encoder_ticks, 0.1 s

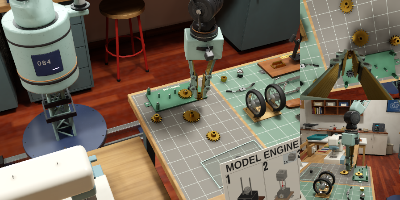R joints -38 44 102 0 33 59, 654 489 81, 2 2 -100, -35 -94 -2, 16. Torso joints 165. Camera 1496 -24 907, -70 26 -67, 37 93 -1
1614,2545,3208,2046,2421,2716,16,165

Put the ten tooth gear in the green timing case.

1608,2517,3282,2051,2393,2781,10,165
